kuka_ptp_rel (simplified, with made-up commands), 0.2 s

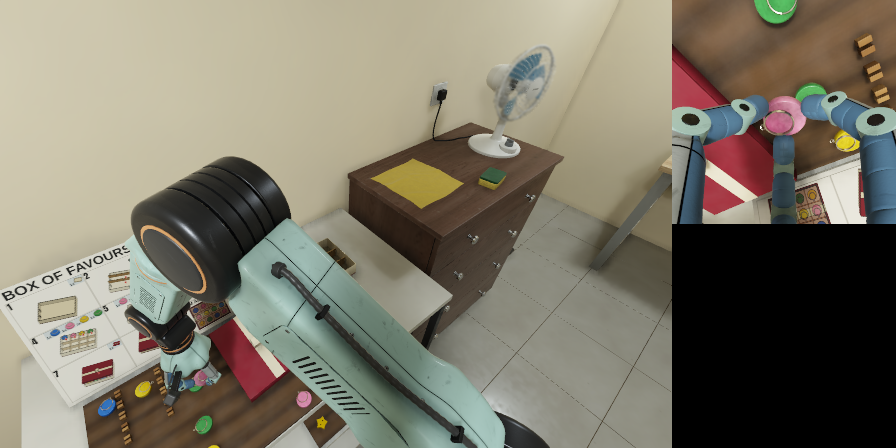R joints -25 43 101 -3 33 -3, 459 217 72, -1 0 -100, 87 50 -1, 30, tips 0 -22 147, 20 12 146, -20 11 146. Torso joints 318. Base. Camera 36 160 779, 61 -46 -65, -60 -80 0

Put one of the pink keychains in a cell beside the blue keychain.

PTP_REL {A1 6.83, A2 0.55, A3 -1.69, A4 0.82, A5 0.88, A6 -20.96}
GRIP(14.7)
